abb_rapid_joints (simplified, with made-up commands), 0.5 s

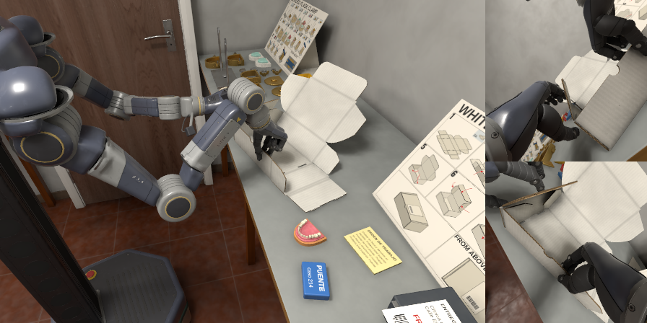R joints 13 44 -11 88 16 -104 -7, 554 -214 50, -17 -1 -98, 97 19 -17, 0, tips 17 36 124, 24 49 125, 6 46 122, -10 43 56, -22 42 51. L joints 18 42 -76 96 -30 -54 52, 590 -38 88, 75 -2 -66, -61 38 -69, 65, tips 15 -7 125, 20 -87 126, 4 -87 125, -13 -87 122, -28 -90 109. Torso joints 534. Base. Camera 163 -816 598, 37 69 -62, 87 -49 -3
T_ROB_R: MoveAbsJ [13.0,43.7,-11.0,87.8,15.6,-103.8,-6.7], v10, fine, tool0;
T_ROB_R: g_MoveTo 0.0;
T_ROB_R: Set_thumb [17.0,35.8,124.0];
T_ROB_R: Set_index [23.8,48.9,124.7];
T_ROB_R: Set_middle [6.0,46.2,121.9];
T_ROB_R: Set_ring [-10.3,43.0,56.2];
T_ROB_R: Set_little [-21.9,41.6,51.1];
T_ROB_L: MoveAbsJ [18.3,41.9,-76.3,95.6,-30.1,-54.4,52.5], v10, fine, tool0;
T_ROB_L: g_MoveTo 65.1;
T_ROB_L: Set_thumb [15.3,-6.9,124.6];
T_ROB_L: Set_index [19.8,-86.7,125.6];
T_ROB_L: Set_middle [3.9,-87.3,125.1];
T_ROB_L: Set_ring [-12.6,-87.4,121.7];
T_ROB_L: Set_little [-27.8,-89.8,108.6];
Set_torso [533.8];
Set_base [0.0,0.0,0.0];

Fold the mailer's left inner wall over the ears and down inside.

T_ROB_R: MoveAbsJ [12.9,43.3,-11.1,87.1,15.7,-103.3,-6.9], v10, fine, tool0;
T_ROB_R: g_MoveTo 0.4;
T_ROB_R: Set_thumb [21.0,74.8,102.8];
T_ROB_R: Set_index [17.6,30.9,115.0];
T_ROB_R: Set_middle [4.3,34.8,113.8];
T_ROB_R: Set_ring [-10.6,42.5,55.6];
T_ROB_R: Set_little [-21.2,40.7,51.9];
T_ROB_L: MoveAbsJ [21.3,54.0,-81.0,93.9,-5.2,-47.8,34.2], v100, fine, tool0;
T_ROB_L: g_MoveTo 42.4;
T_ROB_L: Set_thumb [15.8,-25.6,123.1];
T_ROB_L: Set_index [20.7,-77.4,125.4];
T_ROB_L: Set_middle [3.9,-81.2,125.2];
T_ROB_L: Set_ring [-12.6,-85.8,121.7];
T_ROB_L: Set_little [-27.6,-88.1,108.9];
Set_base [-0.1,0.0,0.0];
